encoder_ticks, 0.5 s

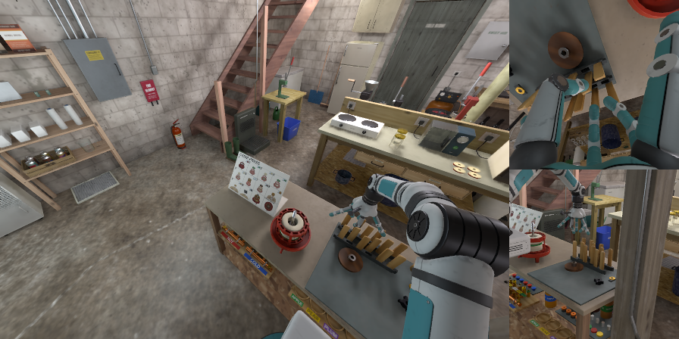R joints -15 48 77 0 56 2, 682 170 223, -1 0 -100, 97 23 0, 35, tips 0 -28 146, 113 -36 129, 14 20 146, -14 20 146, -111 -36 131. Torso joints 799. Base. Camera 8 243 954, 57 49 -66, 65 -76 0
1876,2595,2918,2050,2680,2067,35,0,-28,146,113,-36,129,14,20,146,-14,20,146,-111,-36,131,799,0,0,2048

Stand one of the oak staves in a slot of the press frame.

1909,2669,2871,2047,2649,2171,28,0,-27,146,113,-36,129,15,22,146,-16,21,146,-113,-37,129,799,0,0,2048
